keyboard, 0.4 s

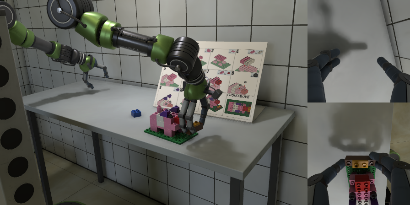R 110 343 808, -4 100 1, -66 -2 -75, 54, tips 0 -36 145, 12 30 146, -12 40 147. L -310 336 1455, 31 87 39, 86 -43 28, 80, tips 0 49 145, 12 -47 146, -12 -48 147. Base. Camera 1138, -2 31 95, 100 6 0

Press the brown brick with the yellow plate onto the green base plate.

R> a14 f11 w14 x16
